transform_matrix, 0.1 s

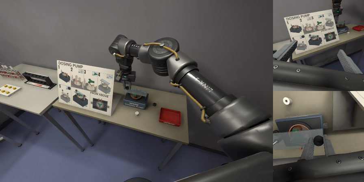R 655 -87 991, 0 -1 -100, 40 92 -1, 25. L 446 468 1083, 63 -76 -15, -76 -56 -34, 110. Head -14 44. Camera 130 -20 1468, 70 -17 -70, -24 -97 0
right matrix: -0.918 0.397 0.000 0.655 0.397 0.918 -0.006 -0.087 -0.002 -0.005 -1.000 0.991; gripper: 0.025
left matrix: -0.170 -0.758 0.630 0.446 -0.328 -0.559 -0.761 0.468 0.929 -0.337 -0.153 1.083; gripper: 0.110
head: -0.243 0.769

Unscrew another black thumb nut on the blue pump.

right matrix: -0.995 0.103 0.002 0.656 0.103 0.995 0.003 -0.086 -0.002 0.003 -1.000 0.992; gripper: 0.013
left matrix: -0.170 -0.757 0.631 0.446 -0.328 -0.560 -0.760 0.468 0.929 -0.337 -0.153 1.083
